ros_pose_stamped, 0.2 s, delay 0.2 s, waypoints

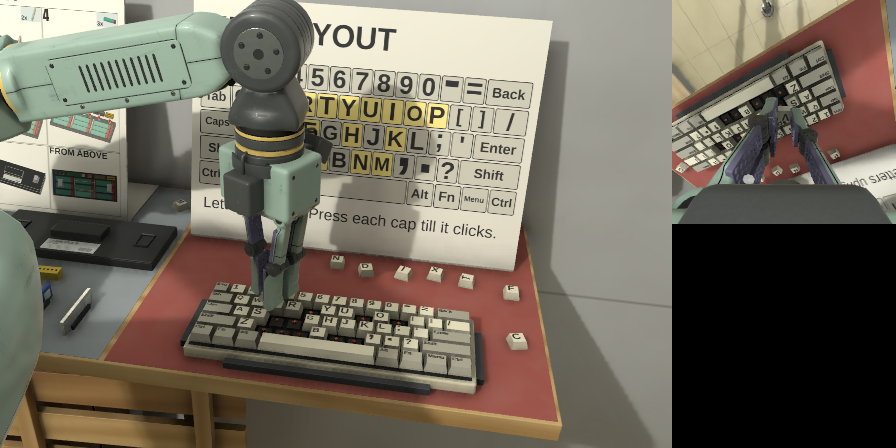R 484 -289 70, 0 0 -100, 64 77 0, 14. Camera -89 -306 474, 86 -7 -50, -6 -100 4
pose: {position: {x: 0.4844, y: -0.2888, z: 0.0697}, orientation: {x: -0.338, y: -0.941, z: -0.001, w: 0.002}}
gripper: {position: 0.0141}

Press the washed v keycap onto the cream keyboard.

pose: {position: {x: 0.4587, y: -0.3181, z: 0.0608}, orientation: {x: -0.110, y: -0.994, z: -0.002, w: -0.002}}
gripper: {position: 0.0000}
